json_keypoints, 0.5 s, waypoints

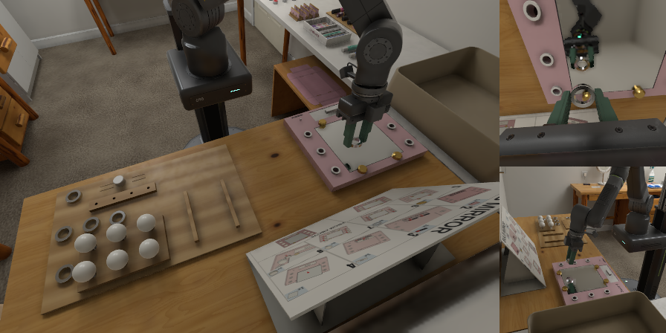R 567 254 98, 21 -1 -98, -1 100 -1, 36. Base. Camera 858 -136 553, -56 19 -81, 36 93 -3
{"arm": {"points": [542.3, 254.9, 215.2, 567.5, 226.0, 98.0, 567.1, 282.5, 97.6]}, "base": [0.0, 0.0, 0.000]}

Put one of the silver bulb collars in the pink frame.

{"arm": {"points": [554.0, 415.6, 204.9, 586.8, 406.0, 89.4, 586.6, 426.0, 89.4]}, "base": [0.1, -0.2, 0.000]}
